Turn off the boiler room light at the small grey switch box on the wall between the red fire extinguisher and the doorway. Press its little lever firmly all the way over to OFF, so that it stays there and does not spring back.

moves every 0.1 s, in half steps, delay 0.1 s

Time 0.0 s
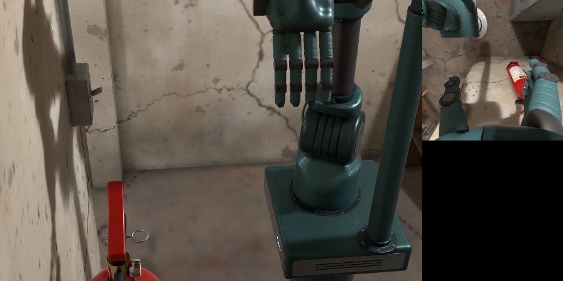C538 R530649481500600500508500400126t500424645i535574647m512574647r488574647l465574647

hold
R491502504498500501500
R473506510492498503500
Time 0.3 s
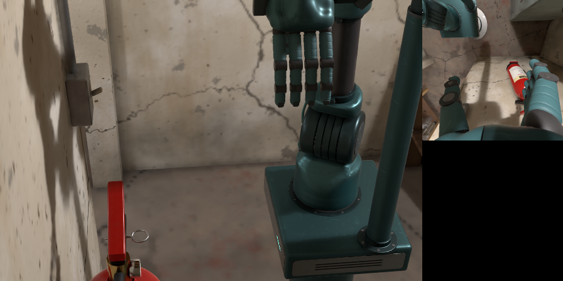C538 R530649481500600500508500400126t500424645i535574647m512574647r488574647l465574647

R448514521485498506500
R423520530478498511500
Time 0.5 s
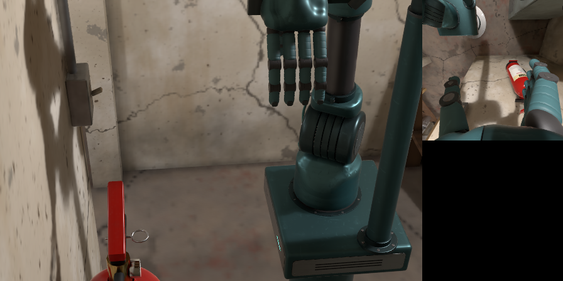C538 R526650482499600497509497400126t500424645i535574647m512574647r488574647l465574647

R406526537476498518500
R400530539478498524500
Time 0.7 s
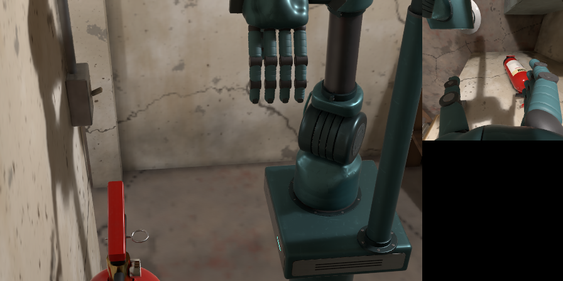C538 R521652485496600491510491401126t500424645i535574647m512574647r488574647l465574647

R418526533482498523500
R447518522490498517500
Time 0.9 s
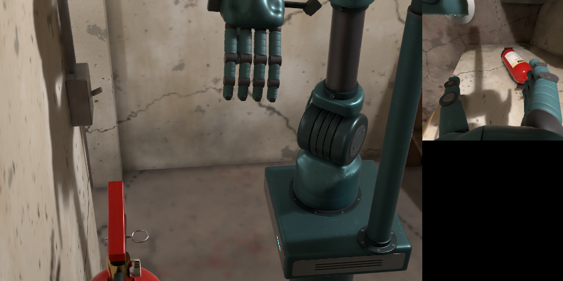C538 R508655489487597482512483402126t500424645i535574647m512574647r488574647l465574647

R470512513496500511500
R476510508496500508500
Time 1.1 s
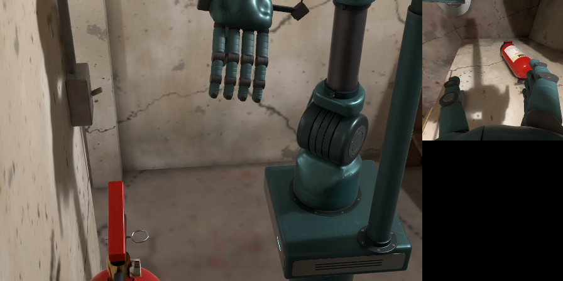C538 R504657491483596479513481403126t500424645i535574647m512574647r488574647l465574647

R478508507496500508500
R480508510498500507500
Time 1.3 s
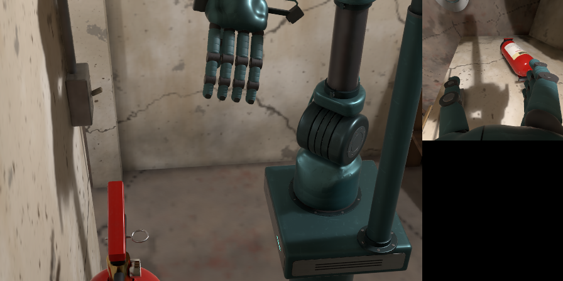C538 R502658491480595477514480403126t500424645i535574647m512574647r488574647l465574647

R481508511499500508500
R481508511500500507500
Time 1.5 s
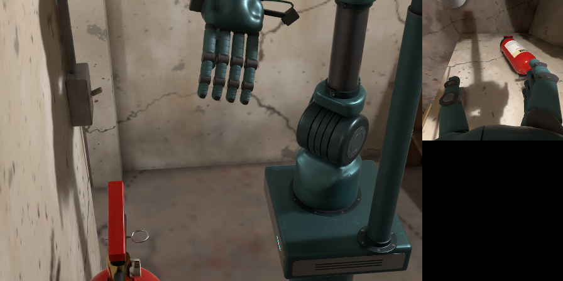C538 R500658492478595477514479403126t500424645i535574647m512574647r488574647l465574647

R482506509499500508500
R480508507499502508500
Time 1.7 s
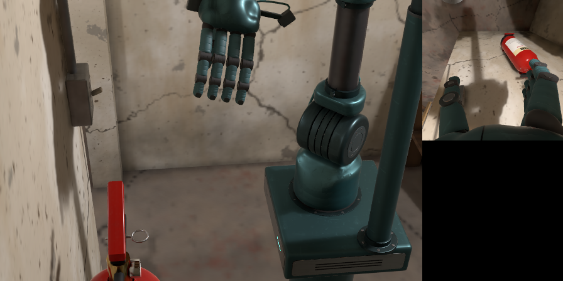C538 R498659493476594476515479403126t500424645i535574647m512574647r488574647l465574647

R479508508498502507500
R461520514498502514500
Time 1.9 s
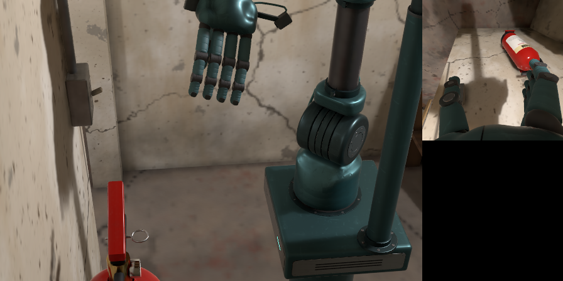C538 R496660494473593476515479403126t500424645i535574647m512574647r488574647l465574647

R432532526499502528500
R412542533503502538500
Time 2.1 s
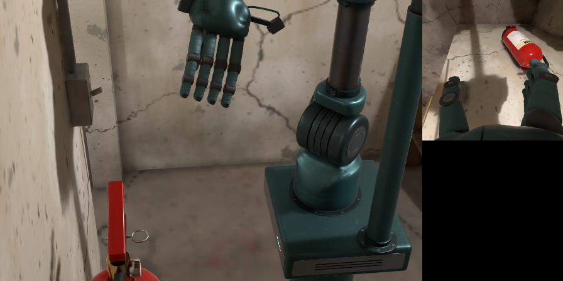C538 R493661495470592475515479403126t500424645i535574647m512574647r488574647l465574647

R406544535505504541500
R407544532508506541500
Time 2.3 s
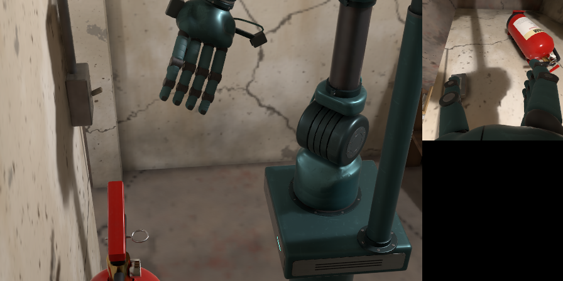C538 R484665498459588476517481403126t500424645i535574647m512574647r488574647l465574647

R411542528508506541500
R416542527511506539500
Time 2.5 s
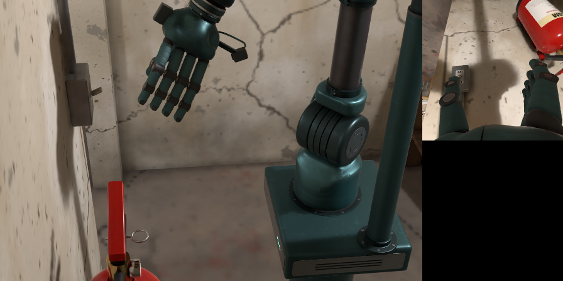C538 R472670502444580479517487402126t500424645i535574647m512574647r488574647l465574647

R426538525512506536500
R441530518511504529500
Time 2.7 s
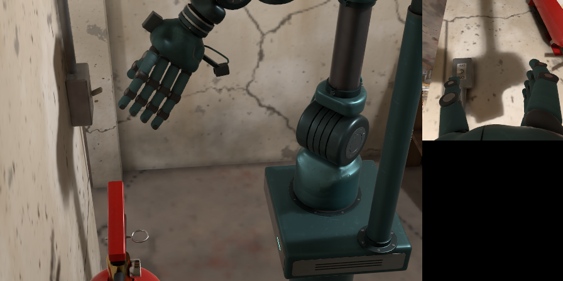C538 R466673504436575482517491402126t500424645i535574647m512574647r488574647l465574647

R460520513508502521500
R478510507505502514500
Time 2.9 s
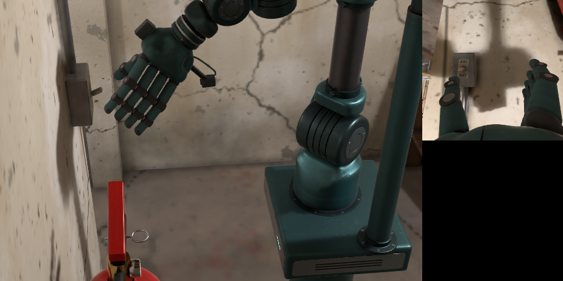C538 R458677507427567487516498401126t500424645i535574647m512574647r488574647l465574647

R491504502
hold
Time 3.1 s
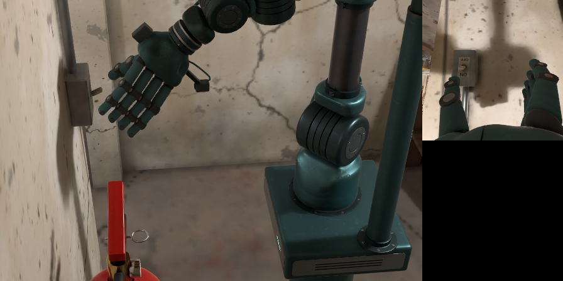C538 R456678507424564488515500401126t500424645i535574647m512574647r488574647l465574647

hold
R492500499
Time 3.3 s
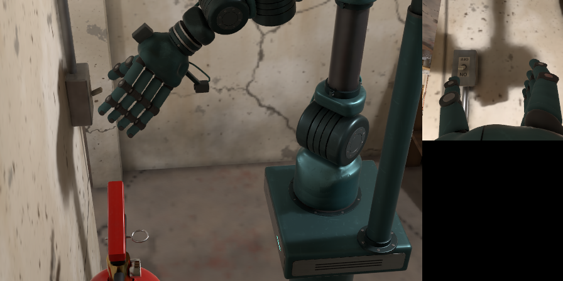C538 R456678507424564488515500401126t500424645i535574647m512574647r488574647l465574647

R482502499
R473504497
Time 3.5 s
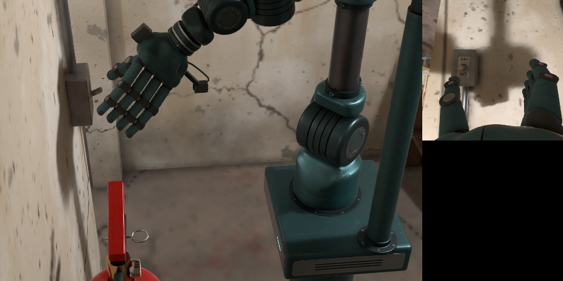C538 R455678507424564488515500401126t500424645i535574647m512574647r488574647l465574647

R473506497
R476512498
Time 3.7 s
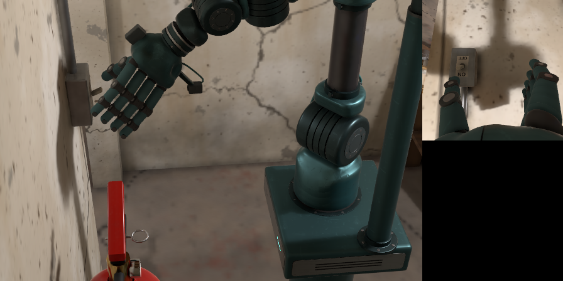C538 R453678507424564488515500401126t500424645i535574647m512574647r488574647l465574647

R483518500
R490522500
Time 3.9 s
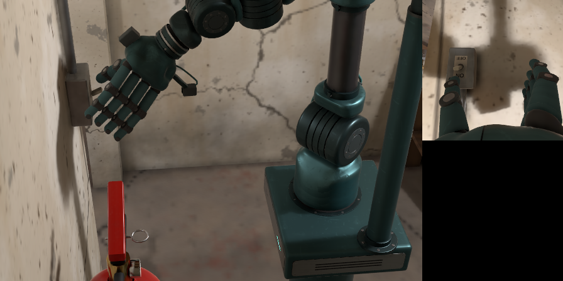C538 R450680507424564488515500401126t500424645i535574647m512574647r488574647l465574647

R494524499
R502524499
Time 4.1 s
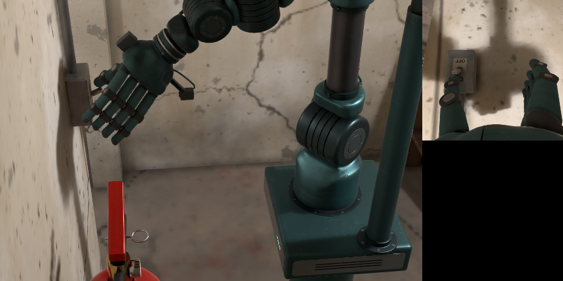C538 R449682507424564488515500401126t500424645i535574647m512574647r488574647l465574647

R503524500
R503524500
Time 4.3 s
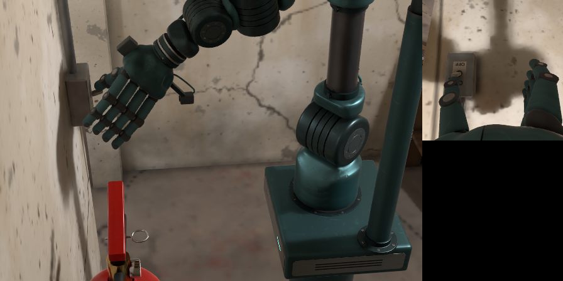C538 R449684507424564489515501401126t500424644i535574647m512574647r488574647l465574647

R503522500
R503514500
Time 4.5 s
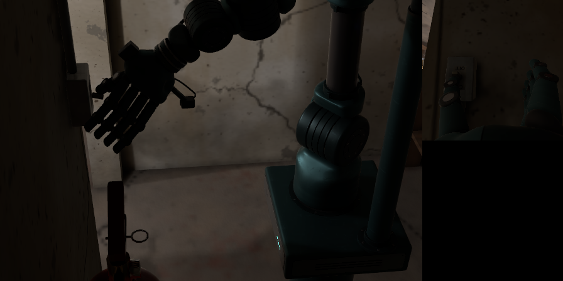C538 R449687507424564489515501401126t500424644i535574647m512574647r488574647l465574647

R502506499
R502506499
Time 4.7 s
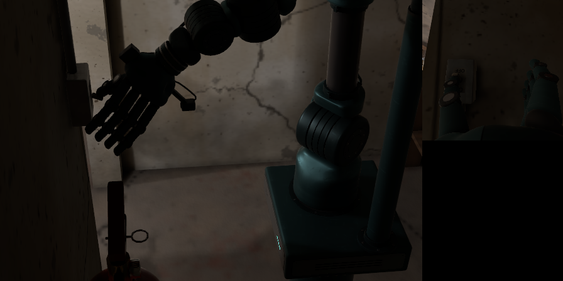C538 R450687507424564489515500401126t500424644i535574647m512574647r488574647l465574647

R500504500
hold
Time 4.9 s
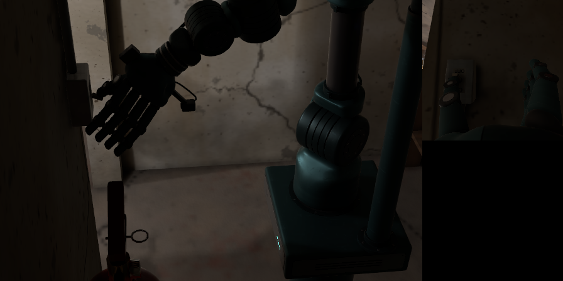C538 R450688507424564489515501401126t500423644i535574647m512574647r488574647l465574647

hold
R508496501
R521486502
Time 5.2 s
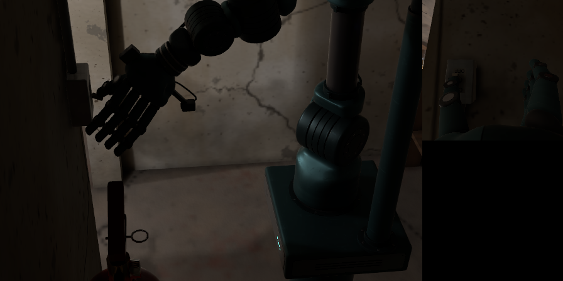C538 R450688507424564489515501401126t500423644i535574647m512574647r488574647l465574647

R541472505t500501501
R556462506t500501500
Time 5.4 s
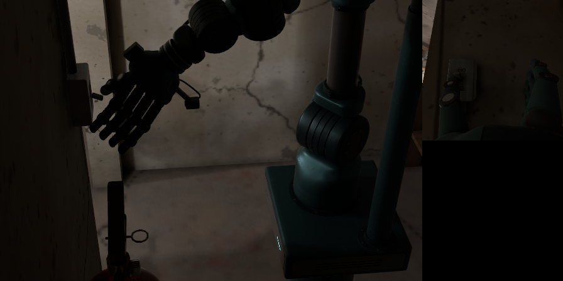C538 R453686507424564489515501401126t500423644i535574647m512574647r488574647l465574647

R574458505
R582458507
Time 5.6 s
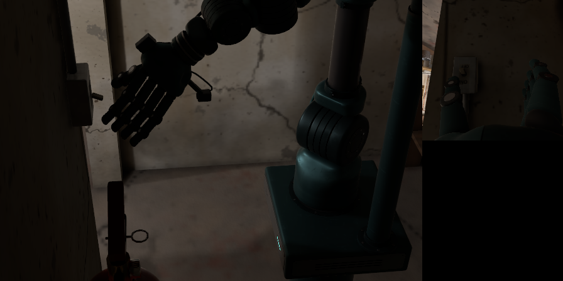C538 R459682508424564488515500401126t500424645i535574647m512574647r488574647l465574647

R586460509
R582466507t500499500
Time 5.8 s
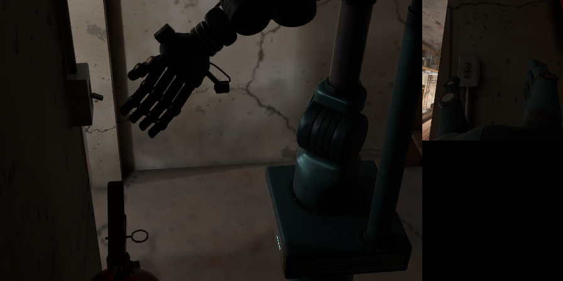C538 R467677508424564488515500401126t500425644i535574647m512574647r488574647l465574647

R565476504
R544484502
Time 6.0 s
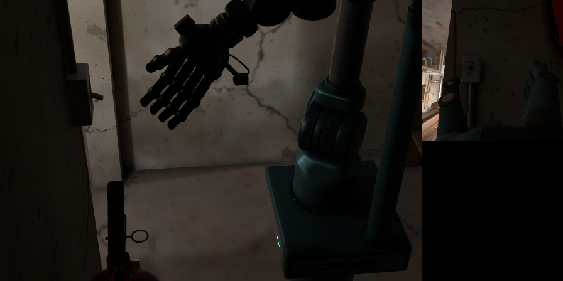C538 R474675509424564488515500401126t500424644i535574647m512574647r488574647l465574647

R521492502
R507498500
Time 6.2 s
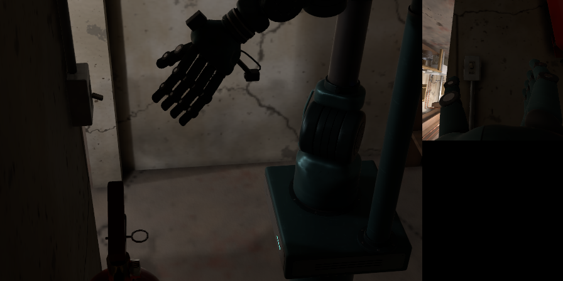C538 R479673509424564488516500401126t500423644i535574647m512574647r488574647l465574647

hold
hold
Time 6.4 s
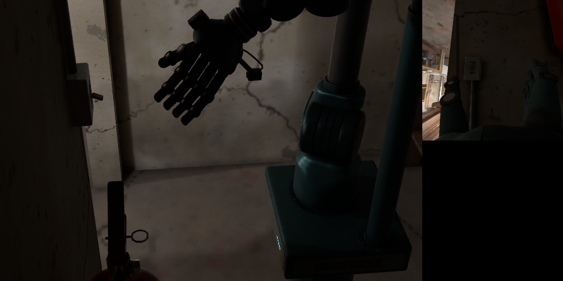C538 R480673509424564488515500401126t500423644i535574647m512574647r488574647l465574647

hold
hold
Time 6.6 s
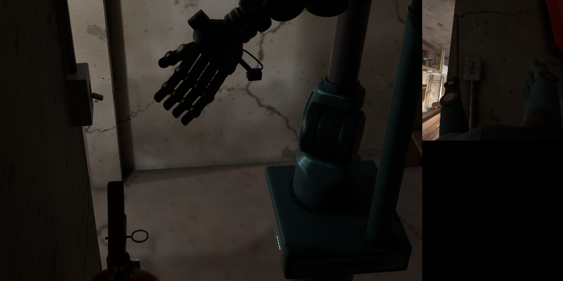C538 R480673509424564488515500401126t500424644i535574647m512574647r488574647l465574647

R500500500
hold
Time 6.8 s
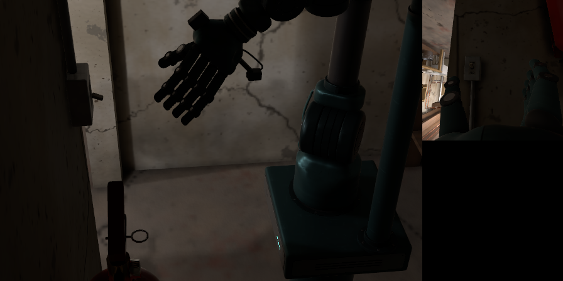C538 R480673509424564488515500401126t500424644i535574647m512574647r488574647l465574647

hold
hold
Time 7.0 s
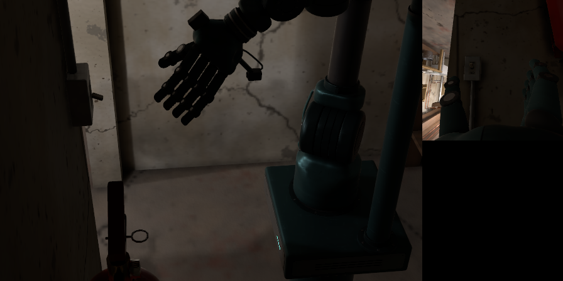C538 R480673509424564488515500401126t500424644i535574647m512574647r488574647l465574647

done
